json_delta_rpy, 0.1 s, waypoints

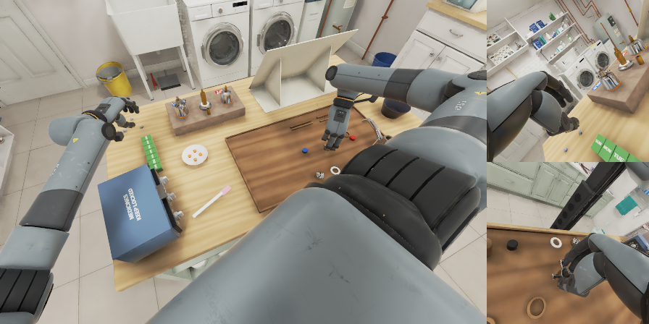R 247 -598 58, 0 0 -100, -47 88 0, 24, tips 17 26 123, 25 66 125, 6 67 125, -13 40 58. L 744 -80 148, 33 -33 -88, -62 63 -47, 32, tips 17 -23 124, 26 -71 125, 6 -71 124, -15 -71 121. Base. Head -40 57. Camera 103 -46 635, 42 -36 -83, -65 -76 0

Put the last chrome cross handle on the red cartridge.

{"right": {"position": {"x": 21.6, "y": 12.5, "z": 10.1}, "rotation": {"roll": 0.1, "pitch": 0.0, "yaw": -4.7}, "grip": 0.10, "thumb": {"thumb_x": 2.3, "thumb_y": 25.3, "thumb_z": -8.0}, "index": {"index_x": -0.9, "index_y": -13.3, "index_z": -3.9}, "middle": {"middle_x": 0.0, "middle_y": -14.0, "middle_z": -5.3}, "ring": {"ring_x": 0.0, "ring_y": 1.0, "ring_z": -0.5}}, "left": {"position": {"x": 1.0, "y": 0.2, "z": -0.4}, "rotation": {"roll": -0.3, "pitch": -0.4, "yaw": 0.2}, "thumb": {"thumb_x": 0.1, "thumb_y": 0.3, "thumb_z": 0.0}, "index": {"index_x": -0.2, "index_y": -0.1, "index_z": 0.0}, "middle": {"middle_x": 0.0, "middle_y": 0.0, "middle_z": 0.2}, "ring": {"ring_x": 0.0, "ring_y": -0.2, "ring_z": 0.0}}, "base": {"forward": -0.1, "left": 0.0, "turn_left": 0.0}, "head": {"pan": 0.3, "tilt": -0.3}}
